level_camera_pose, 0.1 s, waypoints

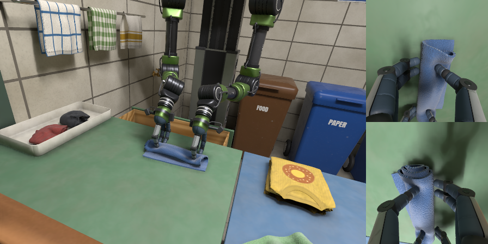R -58 444 729, -5 99 -14, 36 15 92, 28, tips 0 -24 145, 12 21 147, -12 22 147. L 88 444 667, -5 99 -14, -36 -15 -92, 29, tips 0 24 145, 12 -22 146, -12 -22 146. Base. Camera 1273, 4 43 90, 100 -8 0
R485611432495599486536515592028t500500500i500500500m500500500 L522611417495599486464485408029t500500500i500500500m500500500 B500500500

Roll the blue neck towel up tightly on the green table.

R485611432495599487536514592008t500506500i500493500m500494500 L522611417495599486464486408021t500496500i500505500m500505500
